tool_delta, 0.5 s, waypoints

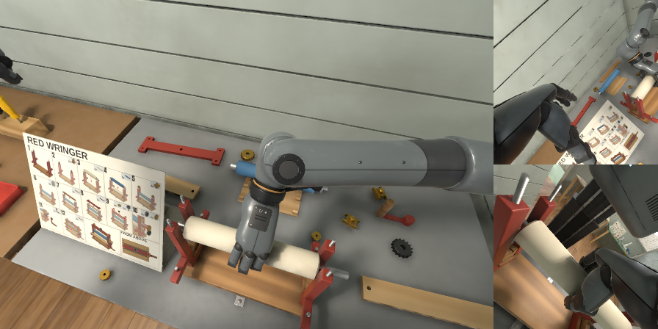R 11 494 177, -19 98 5, -24 1 -97, 34, tips 16 20 123, 26 69 124, 6 72 124, -15 74 121. L -350 162 242, 1 100 1, -57 1 -82, 96, tips 17 13 122, 29 -106 123, 6 -107 125, -18 -107 121. Base. Head 0 50. Camera 686, 0 77 64, 100 0 0

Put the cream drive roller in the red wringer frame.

R513500564500501501485t500517497i499491498m500493498r500496499 L500501500500500499500 B500500500
